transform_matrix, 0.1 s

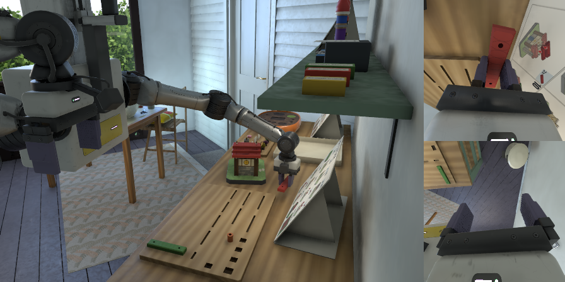R 312 -414 501, 0 0 -100, 0 -100 0, 94. L 616 433 69, 0 0 -100, 97 -25 0, 27. Base. Camera 664 -821 690, -26 91 -34, 96 27 -2
right matrix: 1.000 -0.001 0.001 0.312 -0.001 -1.000 0.000 -0.414 0.001 0.000 -1.000 0.501; gripper: 0.094
left matrix: 0.247 0.969 -0.001 0.616 0.969 -0.247 0.004 0.433 0.004 -0.002 -1.000 0.069; gripper: 0.027
base: 0.000 0.000 0.000

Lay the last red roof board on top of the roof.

right matrix: 1.000 -0.001 0.000 0.312 -0.001 -1.000 0.000 -0.413 0.000 0.000 -1.000 0.501
left matrix: 0.376 0.926 -0.002 0.591 0.926 -0.376 -0.001 0.458 -0.001 -0.001 -1.000 0.096; gripper: 0.000
